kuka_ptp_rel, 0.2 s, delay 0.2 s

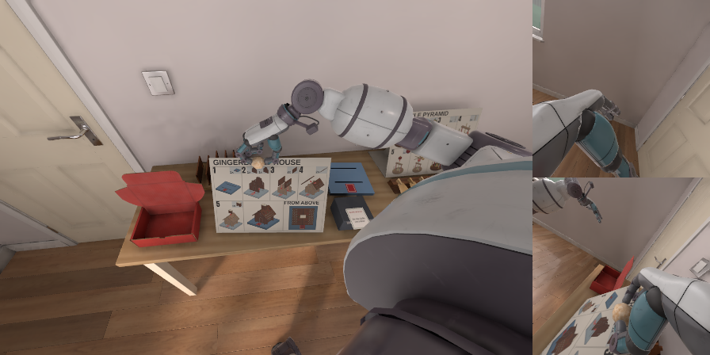R joints 28 70 -14 123 93 -62 -24, 522 -291 1053, 2 12 -99, 52 85 11, 21, tips 24 29 133, 25 86 135, 9 55 81. L joints 6 16 22 141 -4 -79 90, 536 462 1076, 81 -11 -57, -14 -99 0, 119, tips 21 14 152, 30 -130 154, 6 -130 154. Torso joints 534. Base. Camera 135 -45 1508, 53 -38 -76, -58 -81 0

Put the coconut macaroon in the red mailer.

R: PTP_REL {A1 3.43, A2 -6.16, A3 -6.30, A4 2.59, A5 -10.72, A6 -3.14, A7 6.95}
R: GRIP(6.0)
